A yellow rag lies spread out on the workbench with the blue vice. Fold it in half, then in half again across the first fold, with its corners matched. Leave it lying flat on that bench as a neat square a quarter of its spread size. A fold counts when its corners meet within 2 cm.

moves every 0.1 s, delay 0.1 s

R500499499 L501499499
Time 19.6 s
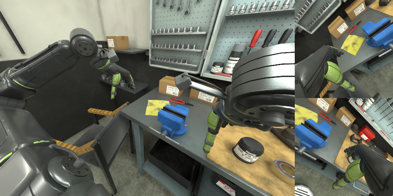C532 R546559292500600500561500579096t515488623i521606624m504606625r487607622l472604602e597514233 L472551343501600500439501421096t515512623i521394624m504394625r487393622l472396602e394537300

Lm500502500
Li498500500m500519499r500511501l500502501
R501499498 L500498498i496500500m500544485r500542494l502524507
Li495500500m502554462r502563467l506554496
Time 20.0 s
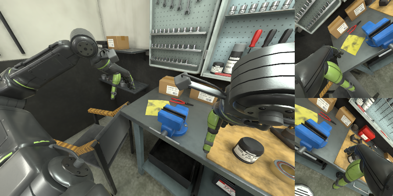C532 R546559292500600500561500579096t515488623i521606624m504606625r487607622l472604602e597514233 L472551343501600500439500421096t515512623i520394624m504407625r487401622l472398604e394537300

Lm502539457r503549448l507560468
L501499499i498500500m502516470l505537455
Lr501503481l501510466
Lm500501494l500500486
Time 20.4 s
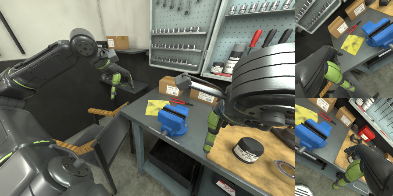C532 R546559292500600500561500579096t515488623i521606624m504606625r487607622l472604602e597514233 L472551343501600500439500421072t515512623i516395624m506456579r490460572l479463569e394537300

Lt500499500i500501500m500500496r500500495l500499494
L509502509500498500500t500488501i500511501m500500497
L523507524500494500500t500485501i500513501
L533512534501492501500t500486501i500514501
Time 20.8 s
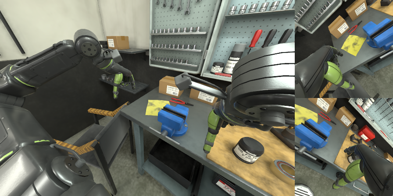C532 R546559292500600500561500579096t515488623i521606624m504606625r487607622l472604602e597514233 L475552347501600500441500419061t515505624i515403625m506456575r490460566l479461560e395535300

L537515538501491500500t500495501i500506501
L537517538501491499500t500482500i500519500m500500498r500499498l500499498
L535519537501491499500t500492500i500507500m500500499r500499500l500500499
L534522536501491499500t501480498i501518498m500500498r500499498l500500498
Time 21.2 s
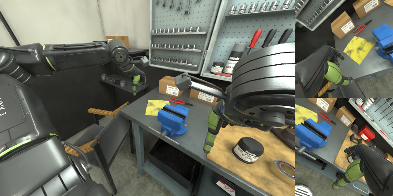C532 R546559292500600500561500579096t515488623i521606624m504606625r487607622l472604602e597514233 L490559363500600499452499412035t515488625i515420626m506456573r490460565l478461559e409515305

L534524535501491499500t500507500i500492500m500500501r500500501l501500501
L533526534501491500500
L532528532501490500500t499512500e545505526
L530531530501490499500e537520530
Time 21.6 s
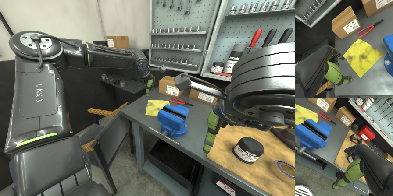C532 R546559292500600500561500579096t515488623i521606624m504606625r487607622l472604602e596514233 L504571379499600499465499406040t515491625i515416626m506456574r490460566l479461559e430509314

L526533528501490499500e535523527
L523534525501491499500e534523523
L520535521501492500500e531524519
L517536517501492500500e530522515
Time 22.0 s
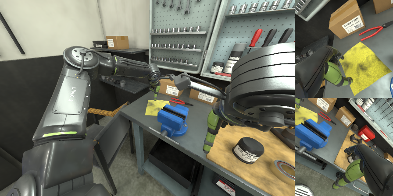C532 R545559292500600500561500579096t515488623i521606624m504606625r487607622l472604602e596514233 L515586391500600499479499402043t515493624i515414626m506456574r490460566l479461559e446518326

L515538514502492500500
L511529510502494499500
L505513503
L500501499
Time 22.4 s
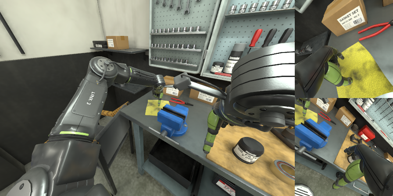C532 R545559292500600500561500579096t515488623i521606624m504606625r487607622l472604602e596514233 L521600397500600500488500401043t515493624i515414626m506456574r490460566l479461559e458526331

L499498498500500500500
hold
hold
L499512501500501500500t500502500i500497500
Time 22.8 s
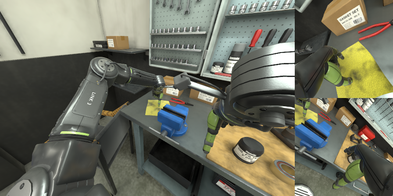C532 R545559292500600500561500579096t515488623i521606624m504606625r487607622l472604602e596514233 L521600397500600500488500401043t515493624i515414626m506456574r490460566l479461559e458526331

L498524502
L498522500501501500500
L499514499
L499510498
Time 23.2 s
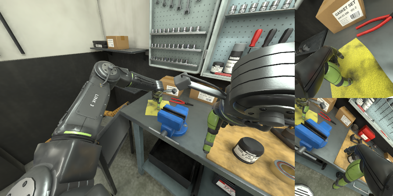C532 R545559292500600500561500579096t515488623i521606624m504606625r487607622l472604602e596514233 L520609398500600500487500401046t515495625i515411626m506456574r490460566l479461559e459530332

L500509498500500500500
L500508498t501499500
Lt501492500i500507500m500500499r500500499l500500499
Lt502487500i501513500m500500497r500500497l500500497
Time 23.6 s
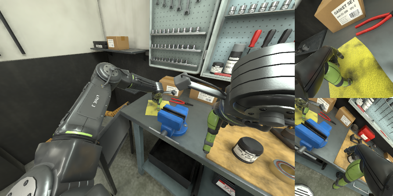C532 R546559292500600500561500579096t515488623i521606624m504606625r487607622l472604602e596514234 L520610399501600500487501401046t514495624i515411626m506456574r490460566l479461559e460531334

Lt502486500i501514500
Li501509500m500500497r500500497l501500497
L497508498m500500497r500500497
L488506499500505501500m500500497l500500498
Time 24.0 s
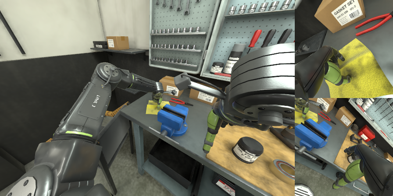C532 R546559292500600500561500579096t515488623i521606624m504606625r487607622l472604602e596514234 L521610399501600501487501401031t515485624i515421626m506456570r490460562l479461556e460531334

L477504499500511501500i500502500m500500497r500499498l500499499
L473504496500513501500i500502500m500500499
L474504491500513500500t498500500i499502500m500500501r499499501l500500501
L475504487500513501500m500500503l500500502
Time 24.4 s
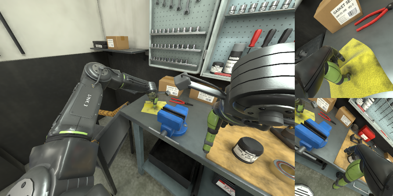C532 R545559292500600500561500579096t515488623i521606624m504606625r487607622l472604602e596514233 L513610398501600501472501404025t517479624i516423625m506456568r491459560l479460554e451531333

L475504484499513501500r500500502l500501502
L475503481499513501500t499501501m500500502r500501502l500501502
L474503479499514501500m500500502
L473503477499514501500r500500501
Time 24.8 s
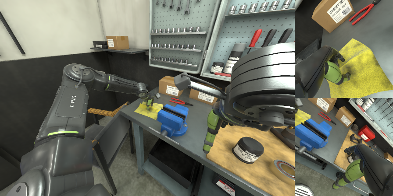C532 R546559292500600500561500579096t515488623i521606624m504606625r487607622l472604602e596514233 L503610391501600501453501412023t515478624i515424625m506456571r490460563l478461557e435531330

L475503478499512500500i500502500r500500501l501500501
L484501485499508500500t499502500m500500501
L494496493r500500501
L498486494501500500500t500501500i500502500
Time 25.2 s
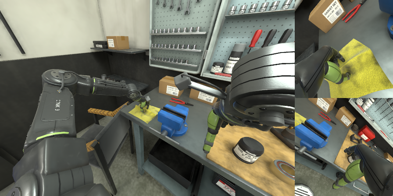C532 R546559292500600500561500579096t515488623i521606624m504606625r487607622l472604602e597514233 L495610385501600501441501419023t515478624i515425625m506456572r490460564l479461558e422535325

L497477491503500498500t500506500i500496500m500500502r500500502l500500502
L492482480507500496500t500516500i500486500
L490492476508500495500i500486500l500500501
L494498485
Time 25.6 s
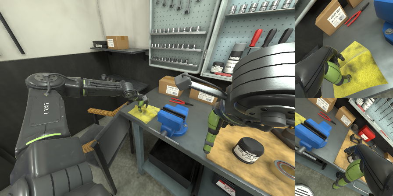C532 R546559292500600500561500579096t515488623i521606624m504606625r487607622l472604602e596514233 L492604379505600508441509420038t515489624i515417626m506456574r490460566l479461560e413536320

hold
hold
L502499499500500500500
hold
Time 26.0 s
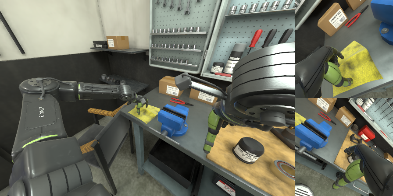C532 R546559292500600500561500579096t515488623i521606624m504606625r487607622l472604602e597514233 L492604377507599509441512420046t515495624i515411626m506456574r490460566l479461560e409540318

hold
L495499489503500498500t500497500i500502500
L491500481507500495500t500487500i500511500
L490499478508500494500i500511500
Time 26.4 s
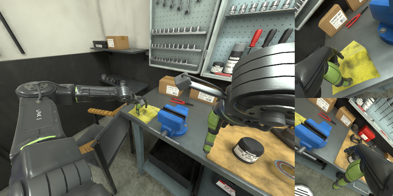C532 R546559292500600500561500579096t515488623i521606624m504606625r487607622l472604602e596514233 L491604375509599513442516420044t515493624i515413626m506456574r490460566l479461560e406542317

L491500476508500494500t500489500i500511500
L491503471509501493500t501493499i501508499m500500499r500500499l500500499e477570466
L489503469510500493500t500499500i500504500m500500501r500501500l501500500
L491502479507499496500t500499500i500504500m500500501r500501500l501500500
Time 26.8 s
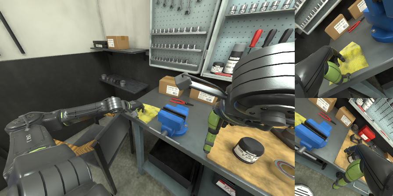C532 R546559292500600500561500579096t515488623i521606624m504606625r487607622l472604602e597514233 L487604364520594526444533424023t515479624i515427625m506456574r490460566l479461559e395568305

Lt501486498i502517497m500500498r500500498l500500499
Lt500501500i500501500m500500499r500499500l499500500
Lt500503501i499494501m500500501
Lt499507501r500500501l500500501
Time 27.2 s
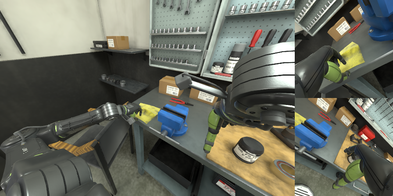C532 R546559292500600500561500579096t515488623i521606624m504606625r487607622l472604602e597514233 L485604361522593530445537425016t516475624i516433625m506457573r490460565l478461559e392579298

Li499496500m500500501
L500498498l501500500
L500497497
R501499499
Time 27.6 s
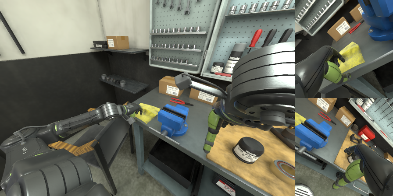C532 R546559292500600500561500579096t515488623i521606624m504606625r487607622l472604602e597514233 L485604361522593530445537425023t515480624i515427625m506457575r490460566l479461560e392579298

hold
hold
hold
L503490511495500504500t500512500i500488500
L506483524489499508500t500513500i500487500
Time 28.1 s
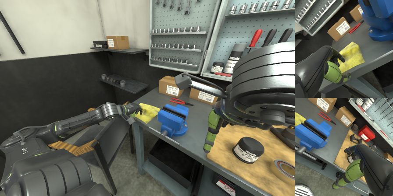C532 R546559292500600500561500579096t515488623i521606624m504606625r487607622l472604602e597514233 L485604361521593529445536425024t515480624i515426625m506457575r490460566l479461560e392579297

L507484531487498509500
L507491534487498509500
L507496535488499509500
L507500532490499507500
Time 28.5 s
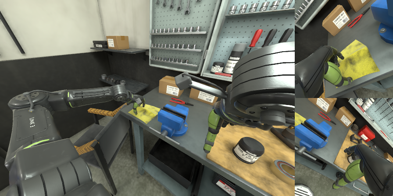C532 R546559292500600500561500579096t515488623i521606624m504606625r487607622l472604602e597514233 L487600375507599510443512419042t515492624i515414625m506457575r490460566l479461560e401550313

L506508521493499504500
L503515511497499502500
R499499498 L500516503499500501500
L499514499
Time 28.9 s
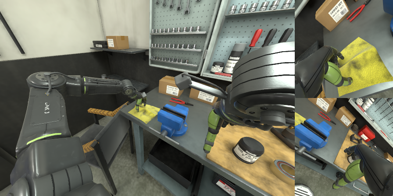C532 R546559292500600500561500579096t515488623i521606624m504606625r487607622l472604602e596514233 L489605384500600500444501417043t515493624i515414625m506457575r490460566l479461560e414535321

L500511498
L501509498
L501505498
hold
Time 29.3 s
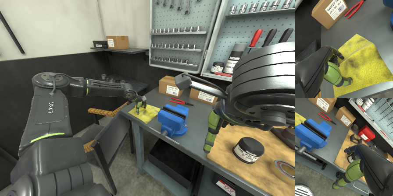C532 R546559292500600500561500579096t515488623i521606624m504606625r487607622l472604602e597514233 L489610384500600500443500418043t515493624i515414625m506457575r490460566l479461560e416536322

hold
hold
L500500499501500500500t500502500i500498500
Lt500506500i500494500
Lt500519499i500486500
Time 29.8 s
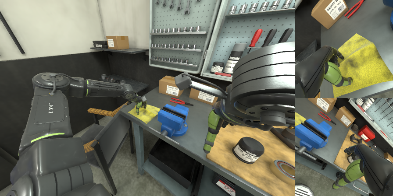C532 R546559292500600500561500579096t515488623i521606624m504606625r487607622l472604602e597514233 L489610384501600501443501418044t515493624i515413625m506457575r490460566l479461560e416537322

Lt500522497i500487500
Lt501518495i501490498
L500500498501500499500t501510496
L500499498t500499501i500496499
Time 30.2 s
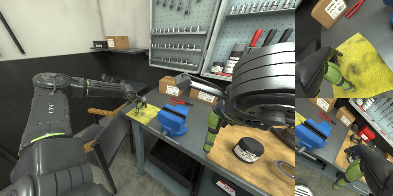C532 R546559292500600500561500579096t515488623i521606624m504606625r487607622l472604602e597514233 L489610384500600501443501418072t515515622i515399625m506457575r490460566l479461560e416537322

L500499498500500500500t499494503i500495499
Lt500493503
Lt500495502
Lt500495501i500500501
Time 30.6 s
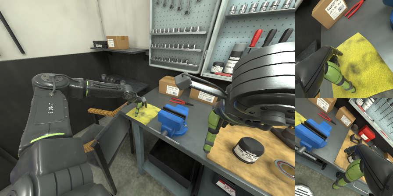C532 R546559292500600500561500579096t515488623i521606624m504606625r487607622l472604602e597514233 L489610383501600501443502418074t515515622i515395624m506457575r490460566l479461560e415537322

Lt500496501
L500499499t500496501
hold
hold
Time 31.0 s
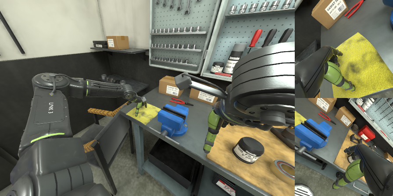C532 R546559292500600500561500579096t515488623i521606624m504606625r487607622l472604602e597514233 L489610383501600501443501418069t515511623i515397625m506457575r490460566l479461560e416537322

hold
Lt501497501
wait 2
L500498499
L500494499
L500488498t500498500
L500481494502500499500t500501500
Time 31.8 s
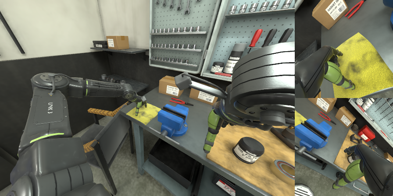C532 R546559292500600500561500579096t515488623i521606624m504606625r487607622l472604602e597514233 L489609383501600501443501418067t516508624i515397625m506457575r490460566l479461560e415537322

L498478488504500497500t500493501i500506501e482509490
L495486479507501495500t500486501i500512501e470525484
L493496471510502493500t500488500i500510500e464543478
L493502467511502492500t500491499i500506498
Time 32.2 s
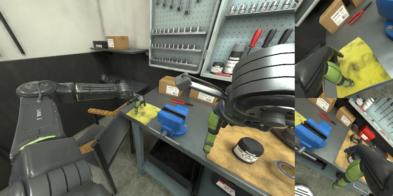C532 R546559292500600500561500579096t515488623i521606624m504606625r487607622l472604602e597514233 L487603377507599509443512419051t516498625i515408627m506457575r490460566l479461560e407542317

L495503466511502492500t500491499i500507499
L495505467512502492500t500487500i500512500e480574463
L495506470511501492500t500488500i500513500
L496503481507500496500t500498500i500503500
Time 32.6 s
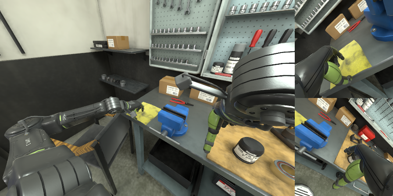C532 R546559292500600500561500579096t515488623i521606624m504606625r487607622l472604602e597514233 L486604364520594527444533424033t516485624i515419625m506457575r490460566l479461560e394572303

L499500493502500499500t500487498i501514498m500500498r500500498l500500498
Lt500499500i500504500m500500499r499500500l500499500
Lt500502500i500501500r500500501l500500501
Lt499503501i499497501m500500501l500500501
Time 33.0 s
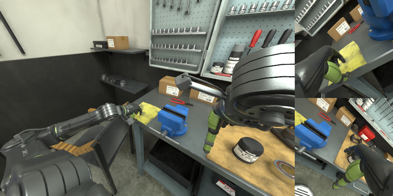C532 R546559292500600500561500579096t515488623i521606624m504606625r487607622l472604602e597514233 L485605361522593530445538426021t516478624i516429625m506457573r490460565l479461559e392582296

hold
L500504498t500499500
L500515496500498500500
L499521496
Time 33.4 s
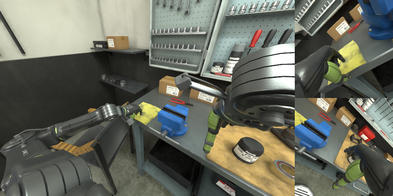C532 R546559292500600500561500579096t515488623i521606624m504606625r487607622l472604602e597514233 L485607361522593530445537425024t515480624i515426626m506457574r490460566l479461560e392582296

L500518497
L500513498
hold
hold
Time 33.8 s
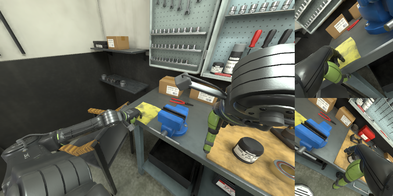C532 R546559292500600500561500579096t515488623i521606624m504606625r487607622l472604602e597514234 L485613361523592531446539425025t515480624i515425626m506457574r490460566l479461560e393586294

hold
Li501503500
L499503496
L497502490i501504500
L497501488
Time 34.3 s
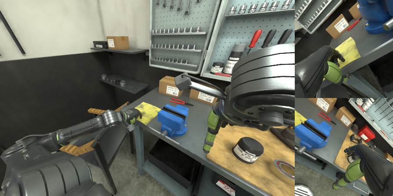C532 R546559292500600500561500579096t515488623i521606624m504606625r487607622l472604602e597514234 L485613360523592531446539425025t515480624i515423626m506457574r490460566l479461560e392587293

Li501506499
Li501506499
Li500506499
Li500506499
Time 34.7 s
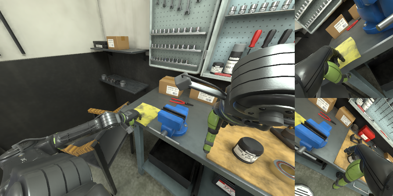C532 R546559292500600500561500579096t515488623i521606624m504606625r487607622l472604602e597514234 L484613357523592531446538425024t515480624i515425625m506457574r490460566l479461560e392588291

Lt500496500i500501500
Li500499500
Lt500496500
Lt500496500
Li500499500
Lt500497500
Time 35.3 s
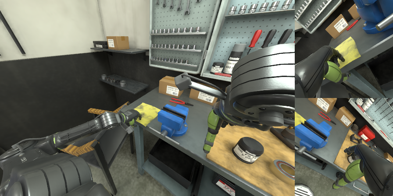C532 R546559292500600500561500579096t515488623i521606624m504606625r487607622l472604602e597514234 L484613357522592531446538425020t515475624i515424625m506457574r490460566l479461560e392588291

Lt500497500
Lt499497500i500499500
Lt499497500
Lt500497500
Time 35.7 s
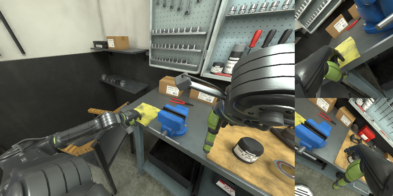C532 R546559292500600500561500579096t515488623i521606624m504606625r487607622l472604602e597514234 L484613357522592531446538425017t515471624i515422625m506457574r490460566l479461560e392588291

Lt500497500
Lt501500500
Lt501498499i501505500r500500499
Lt500498500i500504500r499500500
Li500505500r499500500
Lr500500501
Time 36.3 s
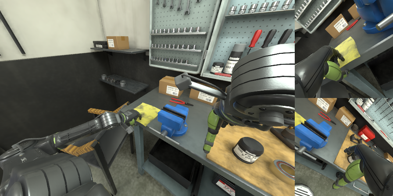C532 R546559292500600500561500579096t515488623i521606624m504606625r487607622l472604602e597514233 L484613357522592531446538425013t516467624i515422625m506457574r490460566l479461560e392588291

Lt500498500r501500500
Lt500497500i501505500
hold
Lt500498500i501500500
Lt499497500
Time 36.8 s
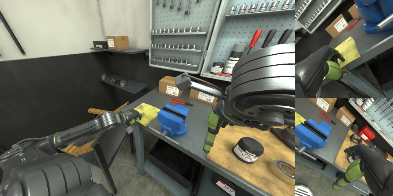C532 R546559292500600500561500579096t515488623i521606624m504606625r487607622l472604602e597514233 L484613357522592531446538425009t515464624i515423625m506457574r491460566l479461560e392588291

Lt500497500
Lt500497500i500499500
Lt500497500
Lt500497500
Lt500497500
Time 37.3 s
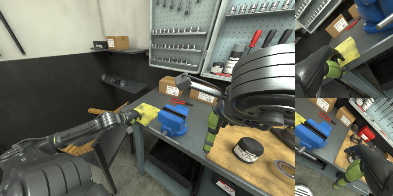C532 R546559292500600500561500579096t515488623i521606624m504606625r487607622l472604602e597514233 L484613357522593531446538425006t515460624i515421625m506457574r491460566l479461560e392588291

Lt500497500
Lt500496500
Lt500496500
hold
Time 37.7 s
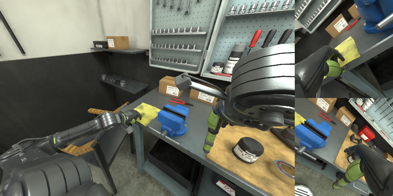C532 R546559292500600500561500579096t515488623i521606624m504606625r487607622l472604602e597514233 L484613357522593531446538425002t515456624i515421625m506457574r491460566l479461560e392588291

Lt500498500
Lt500500499i500504500
Lt501495497i501509499m500500498r499500498l500500498
Lt501490495i501514498m500500497r500500497l501500497
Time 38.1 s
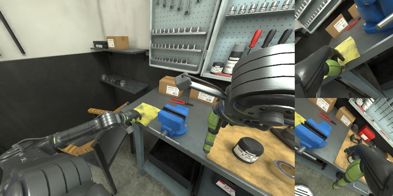C532 R546559292500600500561500579096t515488623i521606624m504606625r487607622l472604602e597514233 L484613357522593531446538425000t516453624i515422625m506457574r491460566l479461559e392588291

L501500499i502514498m500500497r500500497
L501498499i501510499m500500497r500500497l501499497
L501496500t499500500i500503500m500500497r500500497
L502494501t500501501m500500497l500500498
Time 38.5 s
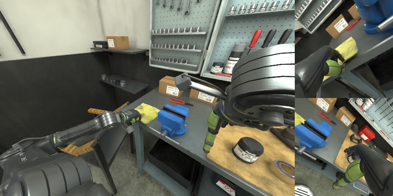C532 R546559292500600500561500579096t515488623i521606624m504606625r487607622l472604602e597514234 L484612357522592531446538425000t516447621i516429624m506456570r490460562l479460556e392588291

L503488503497500503500t500500501i500502500m500500497r500499498l500499498
L505478505491499507500t500497500i500504500
L509473509487499509500t500495499i500505500m500499498
L513473516487499509500t501494498i501506499r499499498l500500499
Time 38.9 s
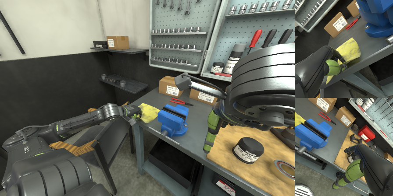C532 R546559292500600500561500579096t515488623i521606624m504606625r487607622l472604602e597514233 L485606359516596522444527421000t516448622i515432625m506456567r490459560l479459553e393579298

L517478522490499507500t501492497i501507498m500500498
L520484526494500504500t501491497i501508498m500500498l500500499e530428527
L517491521497500502500m500500497r500499498l500499499
L509495510i501510498l500499499
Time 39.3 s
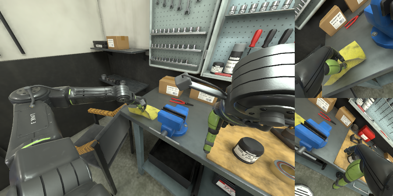C532 R546559292500600500561500579096t515488623i521606624m504606625r487607622l472604602e597514233 L492599368506599509443511418000t516447622i516432625m506455565r490459558l478459552e403545314

L501497501t501491496
Lr500499499l500500499
hold
hold
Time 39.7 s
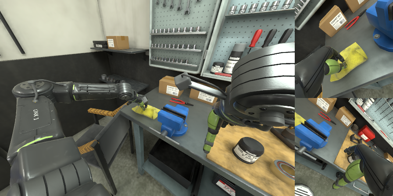C532 R546559292500600500561500579096t515488623i521606624m504606625r487607622l472604602e597514233 L493598370506599509443511418000t516447623i516433625m506455564r490457556l478458551e407541316

hold
L501499499
L501499498
hold
